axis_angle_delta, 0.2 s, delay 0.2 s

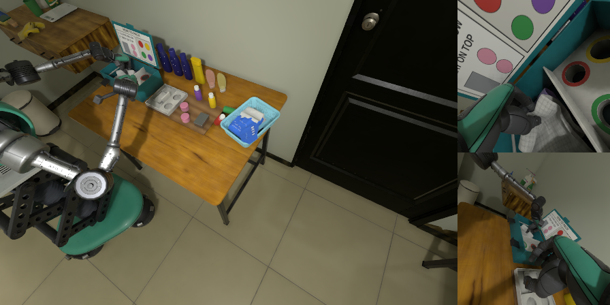R 477 -275 904, 18 26 -95, 51 80 31, 28, tips 15 26 124, 21 68 125, 4 69 125, -12 69 122, -28 70 110. L 698 37 765, -2 22 -98, -100 7 4, 0, tips 15 -40 125, 23 -52 126, 2 -49 126, -13 -47 122, -27 -48 110. Base. Camera 98 -1014 1528, 42 30 -86, 47 -88 -7

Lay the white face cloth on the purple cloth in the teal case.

right position: 0.0 0.0 0.0; gripper: 2.8; thumb: 0.0 0.0 0.0; index: 0.0 0.0 0.0; middle: 0.0 0.0 0.0; ring: 0.0 0.0 0.0; little: 0.0 0.0 0.0
left position: 0.3 0.0 -0.1; rotation: -0.41 -0.91 0.00 2.1; thumb: 0.5 -3.6 -1.9; index: -0.4 2.4 -1.1; middle: 0.4 1.2 -0.7; little: 0.0 0.0 0.0
base: 0.0 0.0 0.0
